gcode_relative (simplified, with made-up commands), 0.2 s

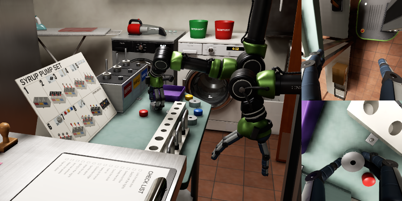R 487 -239 824, 0 1 -100, -60 80 0, 42, tips 0 -29 144, 12 31 146, -12 31 146. L 130 219 846, 25 0 -97, -97 3 -25, 126, tips 0 75 145, 12 -74 147, -12 -74 147. Base. Camera 181 1076 1340, 23 -91 -34, -97 -24 -1

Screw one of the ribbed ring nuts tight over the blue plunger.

T1 G91 G1 X13.2 Y-15.4 Z29.3 A0.0 B0.0 C1.1 S27.4
T1 M100 (thumb) 0.0 -2.3 1.7
T1 M100 (index) 0.0 2.5 1.5
T1 M100 (middle) 0.0 1.5 1.0
